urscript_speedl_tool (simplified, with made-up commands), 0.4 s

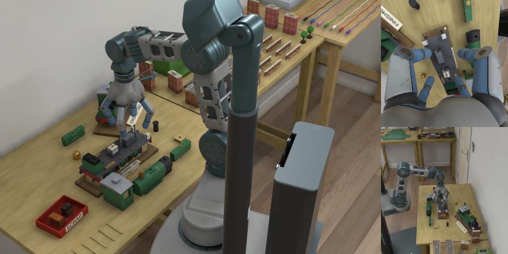R -199 963 1299, -1 100 0, -18 0 -98, 85, tips 0 -52 157, 52 0 157, 0 52 157, -52 0 157. Base. Camera 1121, 0 60 80, 100 1 0

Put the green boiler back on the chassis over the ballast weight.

speedl(in_tool([0.112, 0.092, 0.024, 0.02, 0.00, 1.64]), a=5)
rq_move(117)
set_thumb([0.000, 0.000, 0.000])
set_index([0.000, 0.000, 0.000])
set_middle([0.000, 0.000, 0.000])
set_ring([0.000, 0.000, 0.000])
set_base([0.000, 0.000, 0.000])
